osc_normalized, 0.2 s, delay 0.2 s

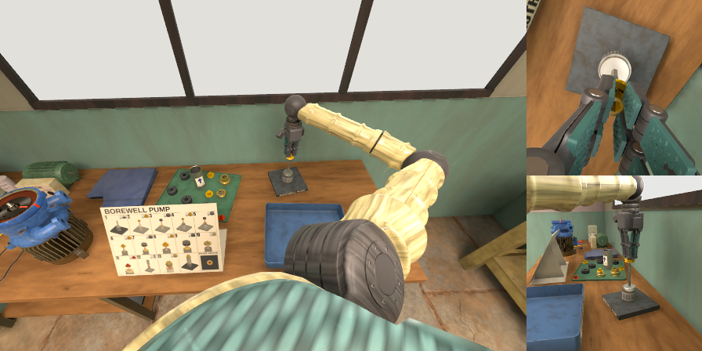R 430 -786 216, -1 0 -100, 77 -64 -1, 11. Base. Head -55 45. Camera 96 -91 847, 40 -57 -72, -82 -57 -1

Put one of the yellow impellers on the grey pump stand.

[-0.002, 0.002, -0.125, 0.000, 0.000, 0.000, 0.83, 0.000, 0.000, 0.000, 0.000, 0.000]
